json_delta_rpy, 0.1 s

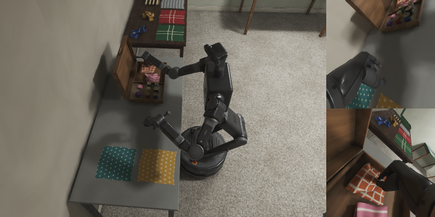R 585 -515 867, 0 0 -100, 3 -100 0, 0, tips 15 40 125, 16 53 126, 7 45 63, -10 43 56, -22 42 51. L 458 252 952, 0 0 -100, -71 71 0, 22, tips 15 -21 125, 15 -72 126, 7 -44 74, -10 -40 66, -21 -39 59. Base. Camera 288 1175 2336, 6 -62 -78, -100 -7 -2

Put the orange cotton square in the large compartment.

{"right": {"position": {"x": -0.5, "y": -0.1, "z": -0.2}}}
